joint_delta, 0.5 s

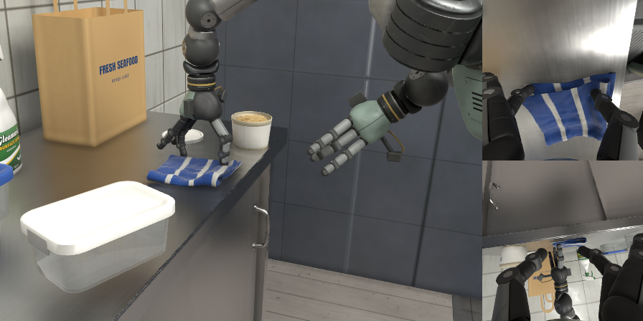R joints 58 0 -81 119 -62 -61 30, 330 261 72, 38 68 -63, -83 54 9, 50, tips 0 -34 145, 23 103 129, 0 33 147, -23 103 129. L joints 115 -4 129 97 51 23 -142, 501 459 20, -2 -2 -100, -78 -63 3, 91, tips 0 56 145, 23 -100 131, 0 -54 147, -23 -101 130. Torso joints 734. Camera -587 735 423, 89 -30 -35, -31 -95 3

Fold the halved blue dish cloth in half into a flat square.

R500500500500500500500501t500500500i500500500m500500500r500499500 L498499498502497490497501t500500501i500497497m500500500r500498498
